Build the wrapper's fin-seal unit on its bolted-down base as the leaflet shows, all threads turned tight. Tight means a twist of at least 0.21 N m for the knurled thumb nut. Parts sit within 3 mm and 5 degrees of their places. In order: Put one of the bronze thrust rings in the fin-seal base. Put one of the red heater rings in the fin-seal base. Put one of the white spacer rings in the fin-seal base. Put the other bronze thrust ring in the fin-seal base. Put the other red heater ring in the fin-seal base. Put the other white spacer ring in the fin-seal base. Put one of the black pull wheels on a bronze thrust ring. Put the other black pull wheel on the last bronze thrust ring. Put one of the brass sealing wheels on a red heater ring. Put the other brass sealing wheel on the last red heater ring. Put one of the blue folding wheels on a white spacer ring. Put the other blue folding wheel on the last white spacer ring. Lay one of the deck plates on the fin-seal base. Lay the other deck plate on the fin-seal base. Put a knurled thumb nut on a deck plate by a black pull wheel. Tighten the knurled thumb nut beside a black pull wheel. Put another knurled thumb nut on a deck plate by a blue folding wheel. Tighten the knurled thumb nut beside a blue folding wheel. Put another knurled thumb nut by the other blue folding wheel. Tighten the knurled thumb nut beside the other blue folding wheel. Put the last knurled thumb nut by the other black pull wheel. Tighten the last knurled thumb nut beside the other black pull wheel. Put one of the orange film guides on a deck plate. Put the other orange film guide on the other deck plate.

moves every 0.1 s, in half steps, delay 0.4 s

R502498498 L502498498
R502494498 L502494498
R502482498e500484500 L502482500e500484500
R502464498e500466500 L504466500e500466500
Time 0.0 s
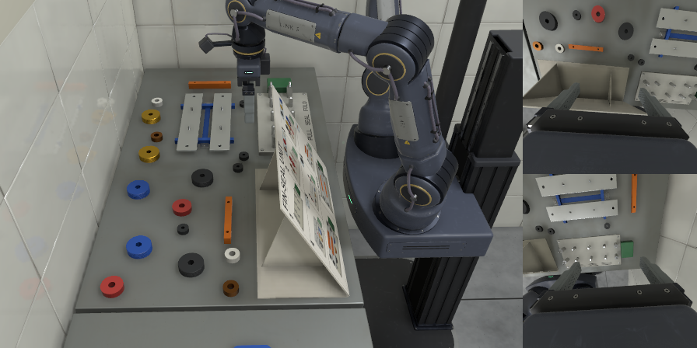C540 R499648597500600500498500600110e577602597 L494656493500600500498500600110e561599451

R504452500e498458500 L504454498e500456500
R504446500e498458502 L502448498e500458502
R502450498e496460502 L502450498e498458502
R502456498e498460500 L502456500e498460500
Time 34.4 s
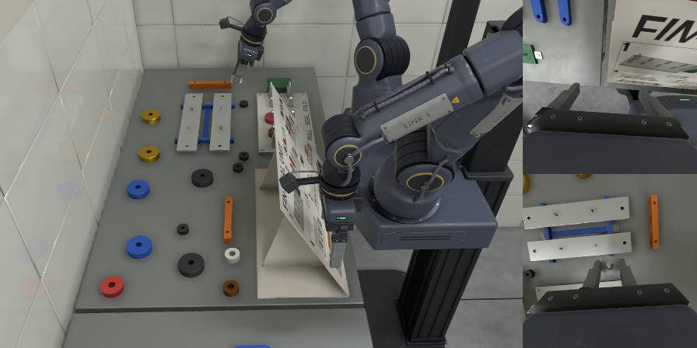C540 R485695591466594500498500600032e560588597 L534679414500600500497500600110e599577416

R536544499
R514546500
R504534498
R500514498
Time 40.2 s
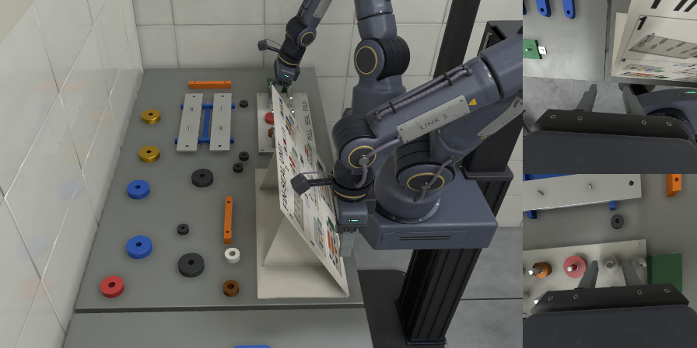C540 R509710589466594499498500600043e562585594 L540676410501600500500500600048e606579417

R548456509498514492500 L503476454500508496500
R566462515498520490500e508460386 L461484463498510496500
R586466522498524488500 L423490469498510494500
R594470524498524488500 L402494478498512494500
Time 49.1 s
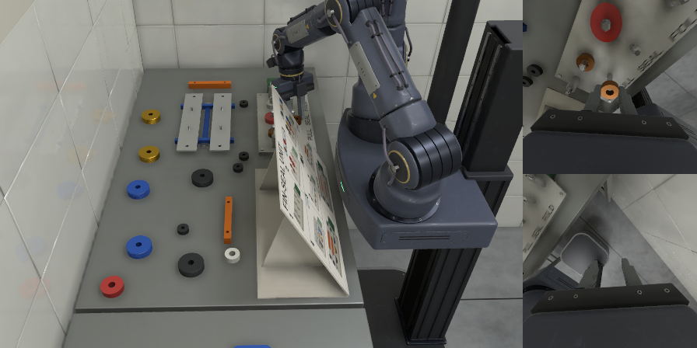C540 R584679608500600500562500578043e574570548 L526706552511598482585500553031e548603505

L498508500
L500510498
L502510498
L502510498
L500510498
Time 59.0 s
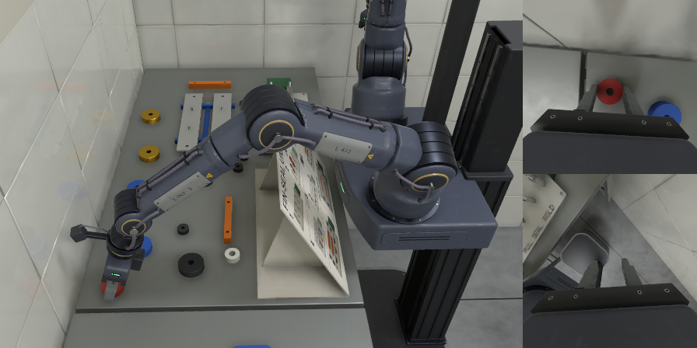C540 R584679607500600500562500578043e575570549 L422720418466594498498501600046e506621430

L523434538500528500500e528450501
L541448563500540500500e534446501
L554466583500548500500e536450497
L560478593500552500500e534456495
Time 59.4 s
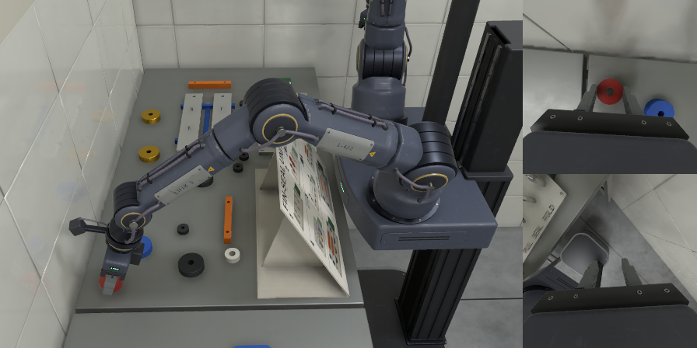C540 R584679607500600500562500578043e575570549 L422716418465594499498501600046e508616430

L562486595502552498500e528466497
L564490595502552498500e524472498
L564492593500552498500
L564492593500552500500
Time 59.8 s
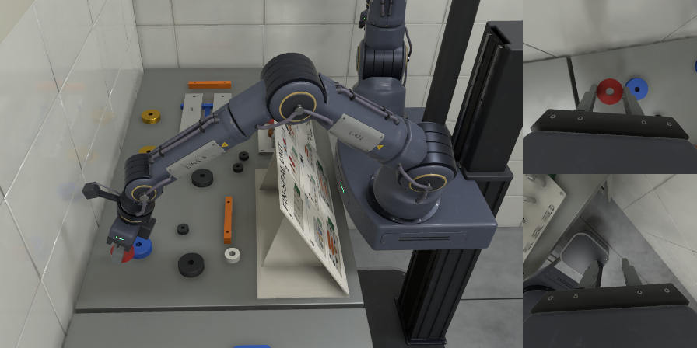C540 R584679607500600500562500578043e575570548 L430703430466594508526501597046e515605430

L564492595500552500500
L564492591500552500500
L564492591502552500500
L566492591502552498500
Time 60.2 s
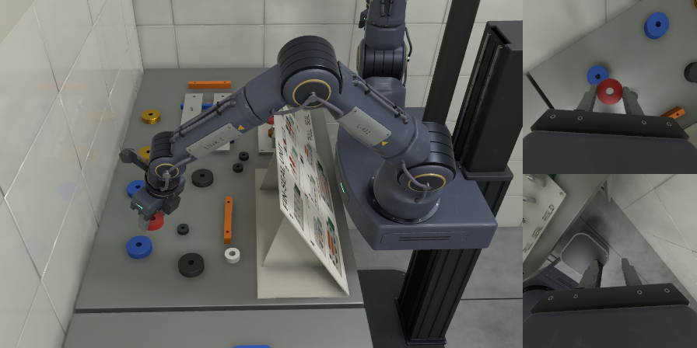C540 R584679607500600500562500578043e575570548 L443701451472594520561501579046e521598430

L566492593500552498500
L564492591500550500500
L564492589500550500500
L566492589500552500500
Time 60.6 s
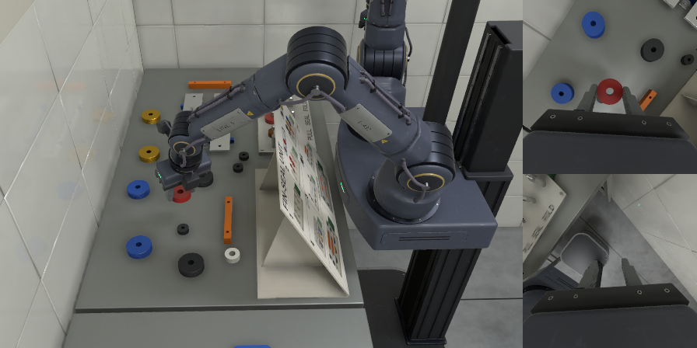C540 R584679607500600500562500578043e575570548 L454700469481594528584501554046e523595431

L566492589502552500500
L566492589502552500500
L566492589500552500500
L566492591500552500500
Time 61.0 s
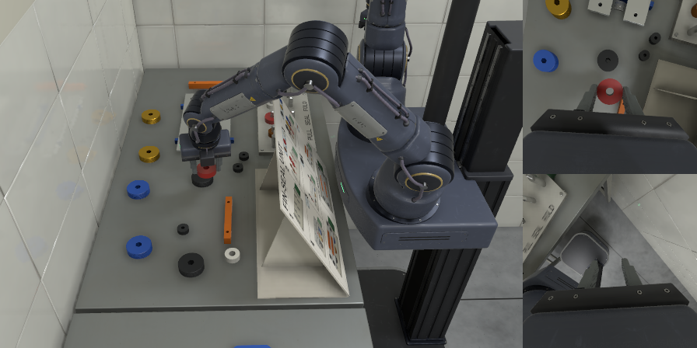C540 R584679607500600500562500578043e575570548 L470698491495594534599501513046e523595435

L566492589500552500500
L564492585500550500500
L566492587502552500500
L564492583502550500500
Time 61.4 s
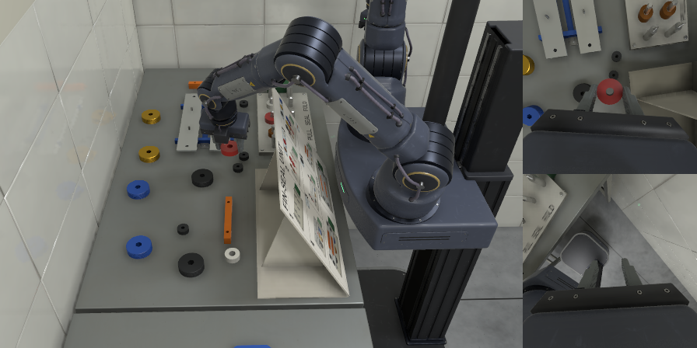C540 R584679607500600500562500578043e575570548 L483697511508594533597500474046e520596443

L564492583500550500500
L564492585500552500500
L562492585502550500500
L564494585502552500500
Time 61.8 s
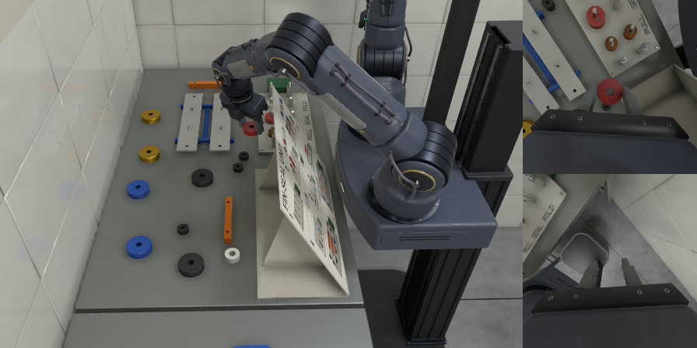C540 R584679607500600500562500578043e575570548 L495696528519594528582500443046e517600455

L562500581500550500500
L561506579500548500500
L555516573502546500500
L541532553502540500500
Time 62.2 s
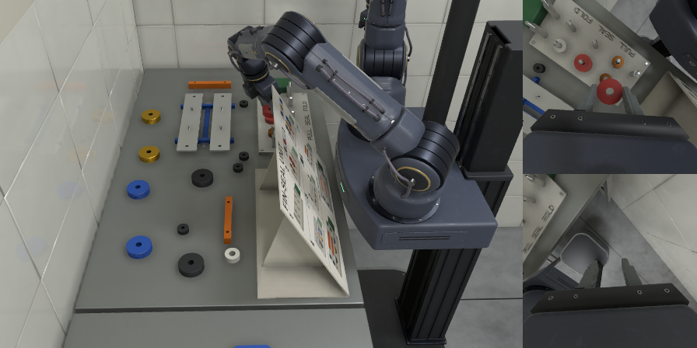C540 R584679608500600500562500578043e575570548 L510694549530594518550500414046e516606471

L525544530502528500500
L510546512
L504536502
L502518498500500502500
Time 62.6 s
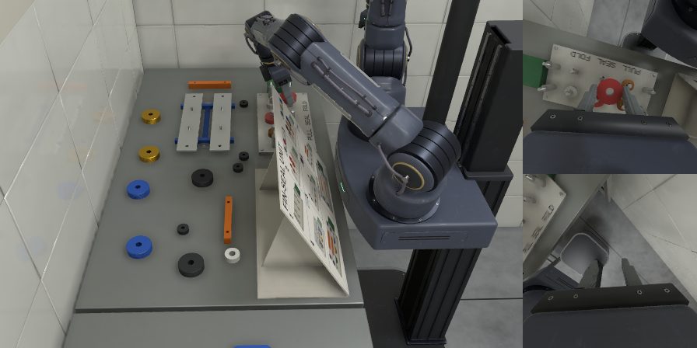C540 R584679608500600500562500578043e574570548 L523696567534594506516500401046e520616491

hold
L500498498
hold
hold
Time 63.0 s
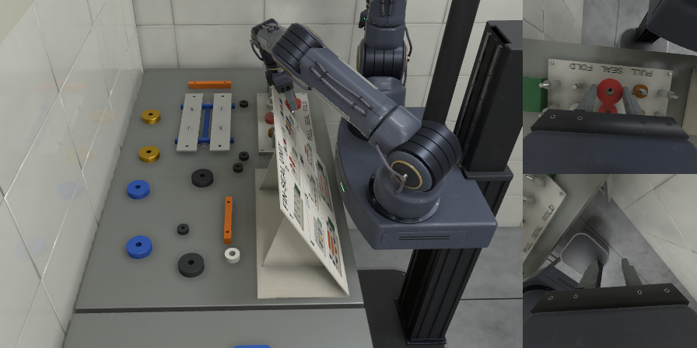C540 R584679608500600500562500578043e574570548 L526704571535594502503501400046e521624497

hold
L502500498
L502506498
L502510496
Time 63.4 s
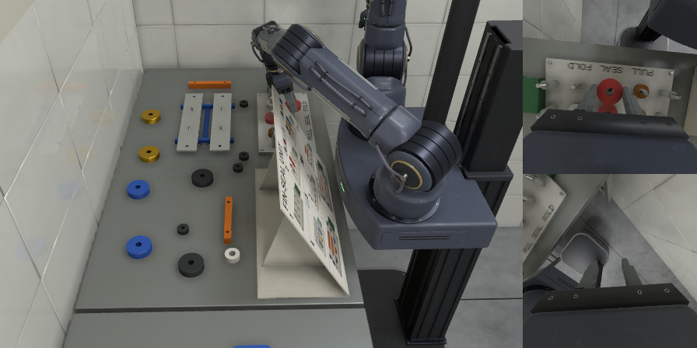C540 R584679608500600500562500578043e574570548 L525706571534594502503501400046e521624498

L500510496
L502510498
L502510500
L502508498
L502508498
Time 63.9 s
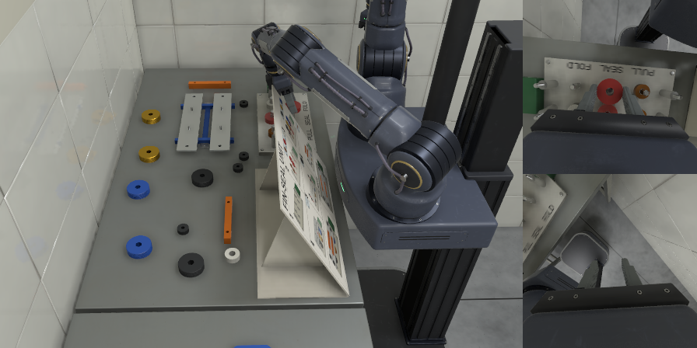C540 R584679608500600500562500578043e574570548 L525707571534594502503501400046e521625498

L502510498
L502510498
L502508498
L502510498
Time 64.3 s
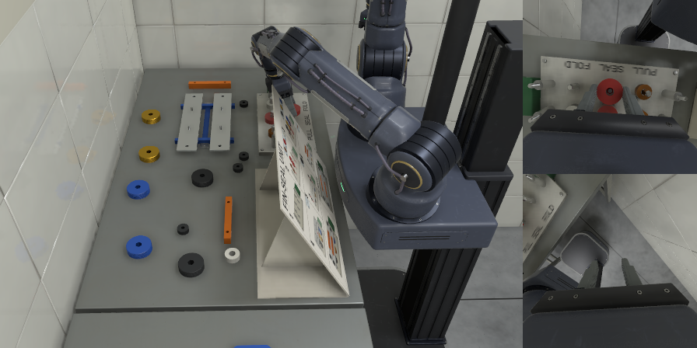C540 R584679608500600500562500578043e574570548 L525710571534594502503501400046e520626498

L502510498
L502510498
L502510498
L502510498
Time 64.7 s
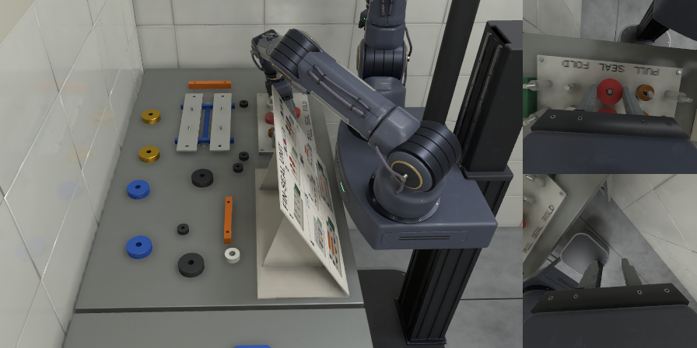C540 R584679608500600500562500578043e574570548 L525712571534594502503501400046e520627498

L502508500500500500500
L502508498
L502506498
hold
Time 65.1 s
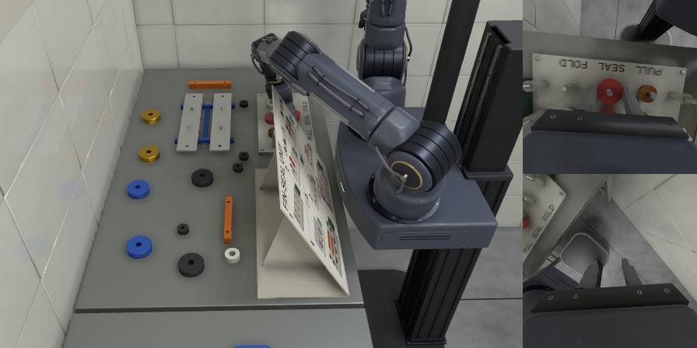C540 R584679608500600500562500578043e574570548 L525715571534594502503501400046e520629499

hold
L502500498500500500510
L502500498500500500509
hold
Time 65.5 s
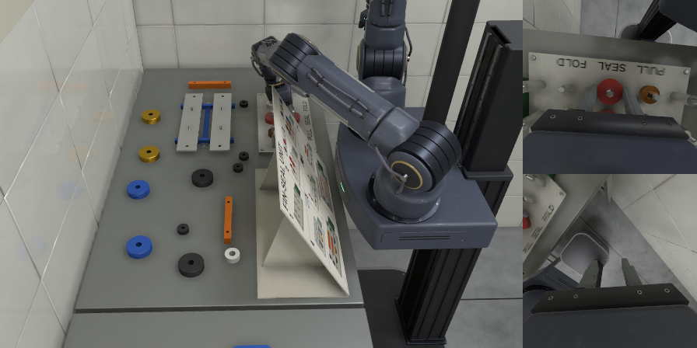C540 R584679608500600500562500578043e574570548 L525717571534594502503501400046e520630499

hold
hold
hold
R502498498500490500500 L502490498
R502498498500468500500 L502468498
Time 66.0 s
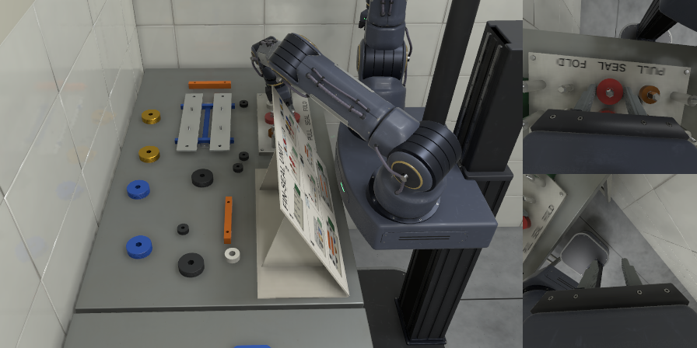C540 R584679608500600500562500578043e574570548 L525717571534594502503501400055e520630499

R502498500500448500500 L502442500
R502498500500440500500 L502422500
R502500500500438500500 L494418490500494500500
R502500498500438500500 L473428464500480504500
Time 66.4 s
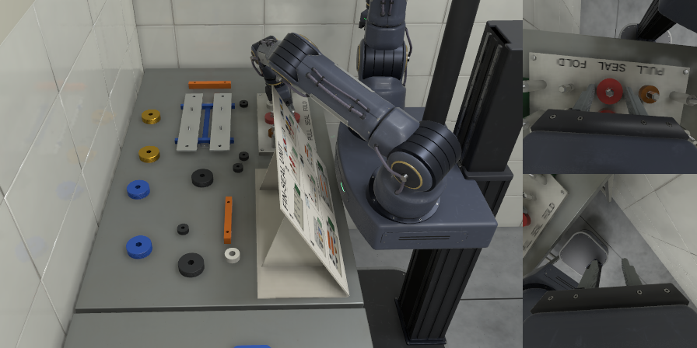C540 R584679608500600500557500582043e575570548 L525716571534594501503500400055e520630499

R502498498500448500500e506500502 L451444441498470506500
R502498498500472500500 L439464427498464506500
L433480423498462506500
L432490419498464506500
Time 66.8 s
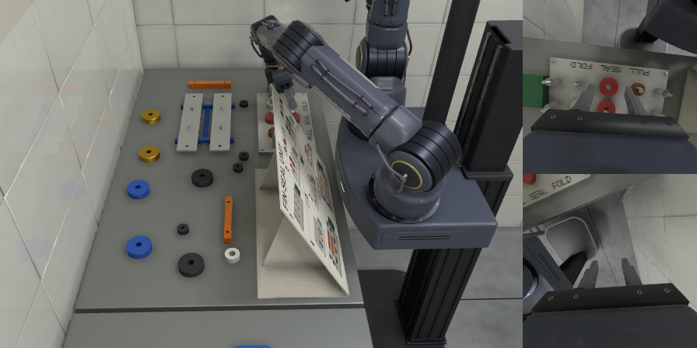C540 R584679608500600500516500599043e578570548 L524700569534594503507501400055e521622496

R502498498 L430492417496464506500e497462434
L428496415496462506500
L430496417496462506500
L430498415496464506500
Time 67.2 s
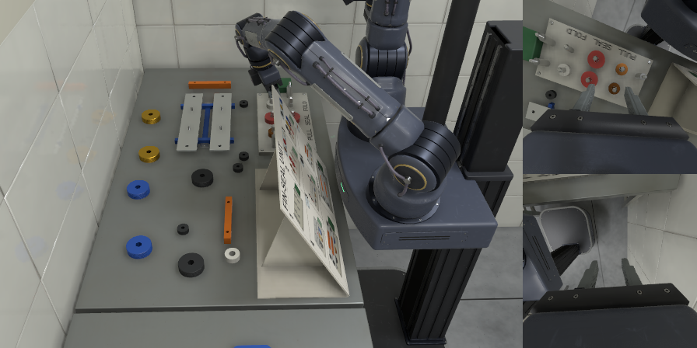C540 R584679608500600500497500600043e579570549 L510693554527596510533501406055e518610480

L432498413494464506500
L436498413494464506500
L442500409494464506500
L452504405494464506500
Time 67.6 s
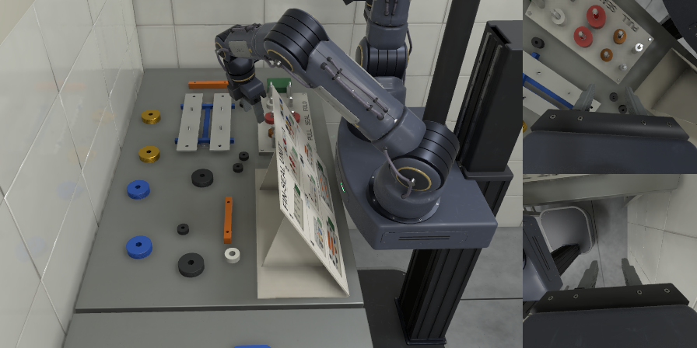C540 R584679608500600500498500600043e579570549 L497692538521597514555500417055e517603466

L462508401494464504500
L470512395494462504500
L482516392494462504500
L494520392492464504500
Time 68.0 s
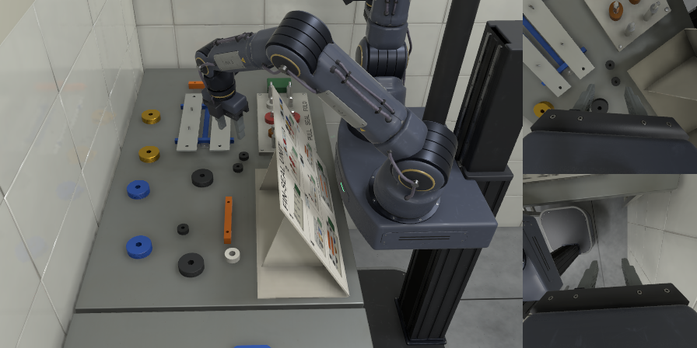C540 R584679608500600500498500600043e579570549 L481693517511598515578500437055e518599455

L504522392492464502500
L512524394492462502500
L518526396492462502500
L520526398492464500500
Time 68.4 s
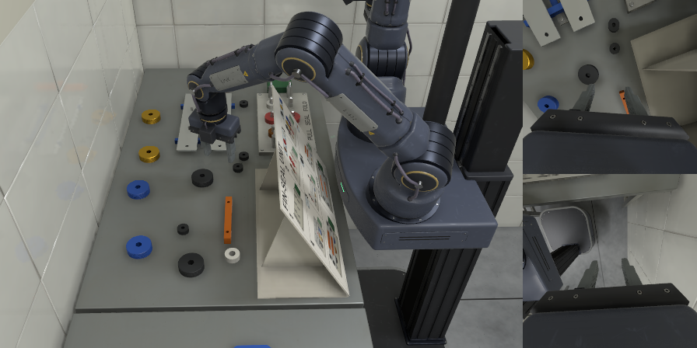C540 R584679608500600500498500600043e579570549 L476695497506599513591500458055e521595444

L520526398494464500500
L520526394494464500500
L520524400492466500500
L516522414492470498500
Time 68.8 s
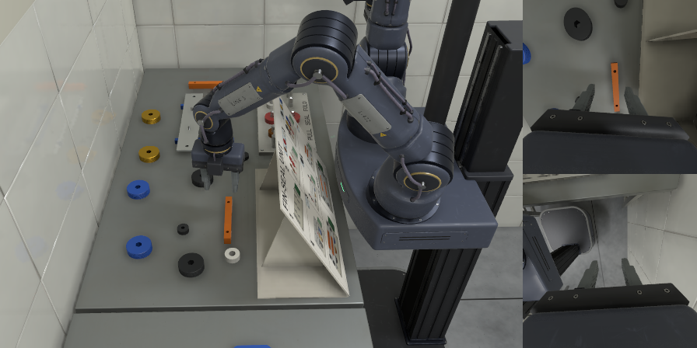C540 R584679608500600500498500600043e579570549 L478701472501600508599500489055e526591436

L515518432494474498500
L511512446496480500500
L509508460498486500500
L506504480498494500500
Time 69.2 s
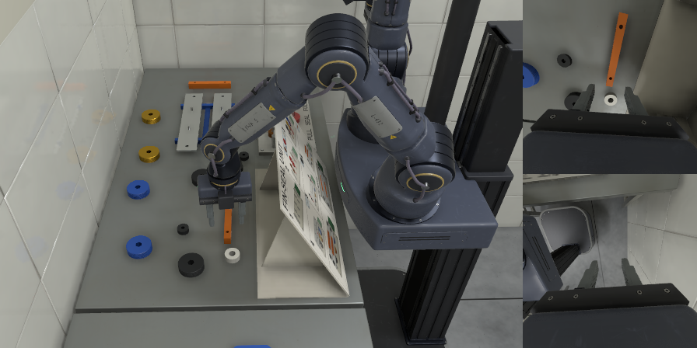C540 R584679608500600500498500600043e579570549 L482707450499600503599500515055e530589429

hold
hold
hold
L506516500500500500493
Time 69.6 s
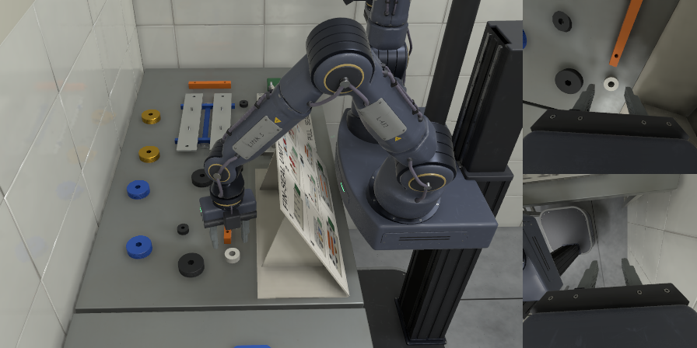C540 R584679608500600500498500600043e579570549 L484710439500600501596500528055e531590426

L508532500
L506538500
L504538500
L502530500
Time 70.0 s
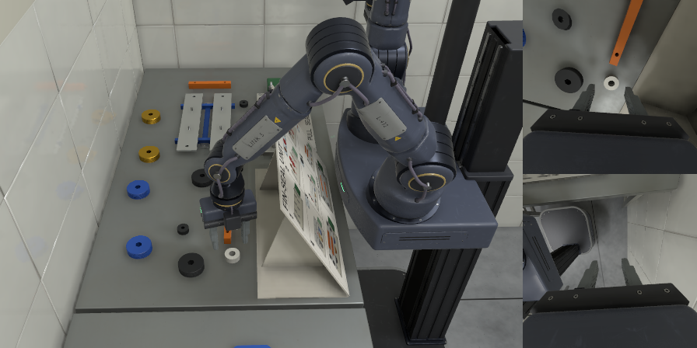C540 R584679608500600500498500600043e579570549 L484710439500600500596500528055e531590426

L502522500
L502510500
hold
hold
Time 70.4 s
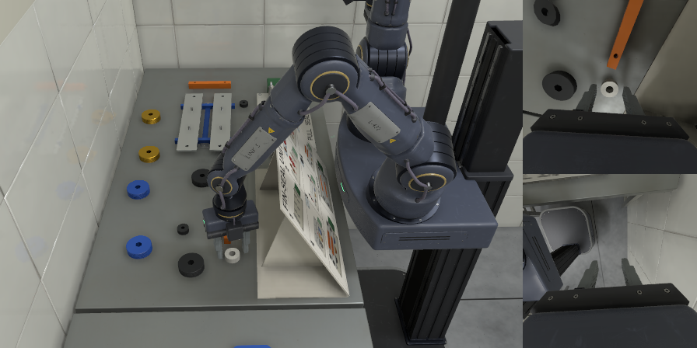C540 R584679608500600500498500600043e579570549 L485719440500600500596500528048e526593427

L502498500500500500460
L502498500500500500460
L502498500500500500460
hold
L502500500500500500460
hold
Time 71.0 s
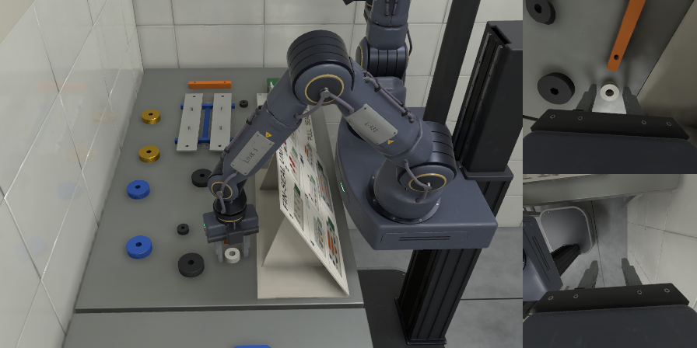C540 R584679608500600500498500600043e579570549 L485721440500600500596500528048e524595428

L502496498
L502476498
L502454502
L502436512
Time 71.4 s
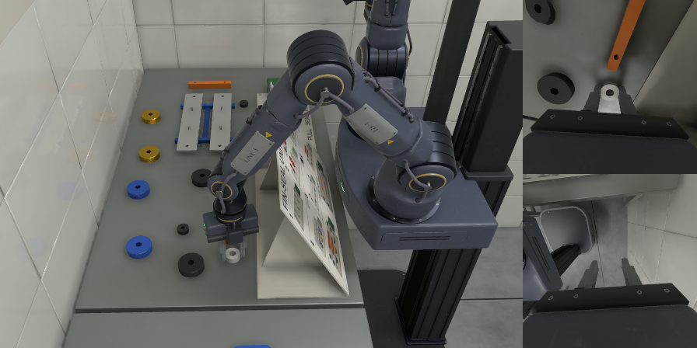C540 R584679608500600500498500600043e579570549 L485721440500600500596500528031e524595428

L501432528
L499442556e527472530
L498456582
L498468598
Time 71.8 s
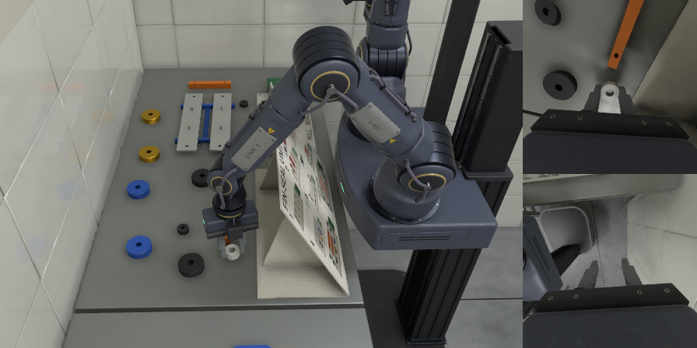C540 R584679608500600500498500600043e579570549 L485716440500600500596500528031e527592427

L498476604
L498482604
L498484606
L498486604
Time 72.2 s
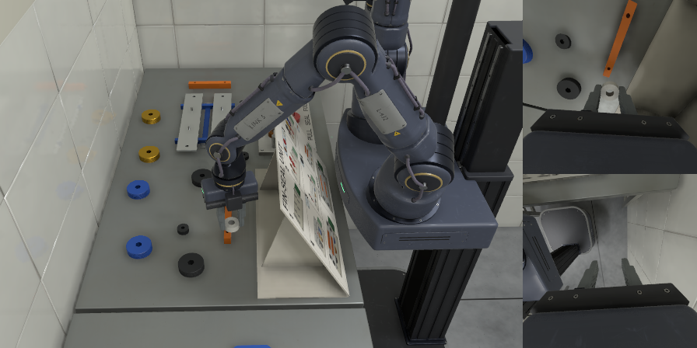C540 R584679608500600500498500600043e579570549 L485704451500600500596500528031e533586432

L498486602
L498486604
L498486604
L498486602
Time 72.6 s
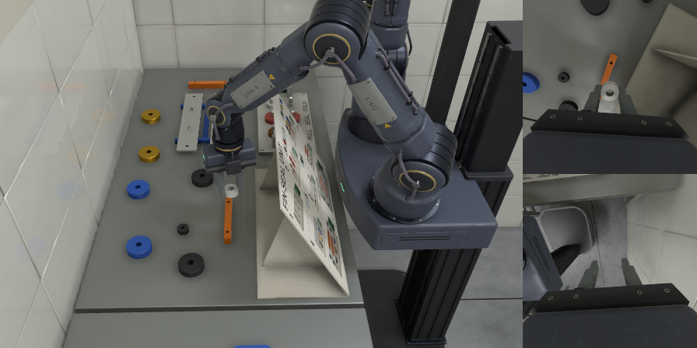C540 R584679608500600500498500600043e579570549 L484700474500600500596500528031e531586444

L500486602
L502486602
L504488600
L510488602
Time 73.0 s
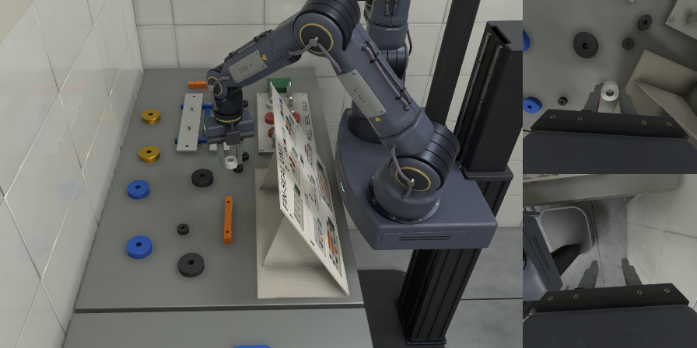C540 R584679608500600500498500600043e579570549 L483697496500600500596500528031e529589457

L518490600
L528492597
L536492595
L544494591
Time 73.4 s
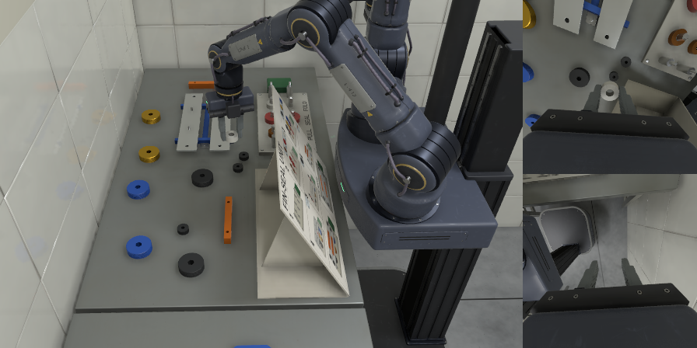C540 R584679608500600500498500600043e579570549 L482694519501600500596500528031e527594470

L552496591
L558500585
L566500581
L569502579
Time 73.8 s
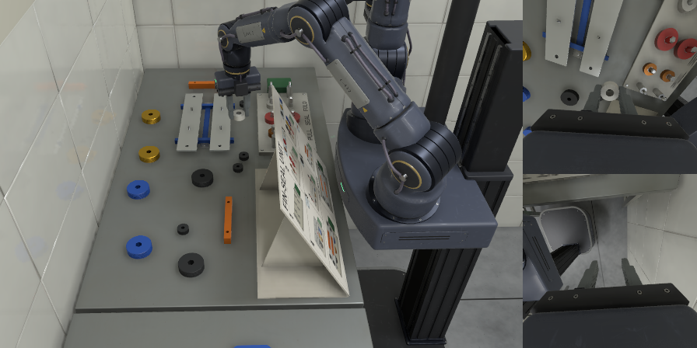C540 R584679608500600500498500600043e579570549 L487693541500600500596500528031e529600484

L569502575
L569504575
L569506577
L567514575
